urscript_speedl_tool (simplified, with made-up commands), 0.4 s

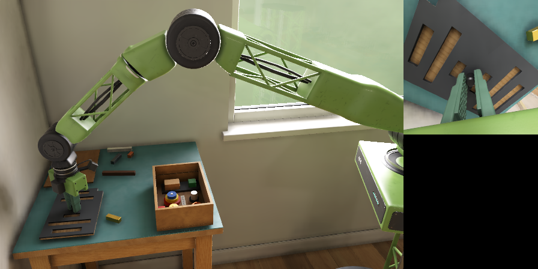R -393 667 804, 0 100 0, 84 0 -54, 15. Base. Camera 681, 0 45 89, 100 0 0

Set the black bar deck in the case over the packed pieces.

speedl(in_tool([0.026, 0.029, -0.078, 0.01, 0.00, -0.62]), a=5)
rq_move(254)
set_base([0.000, 0.000, 0.000])
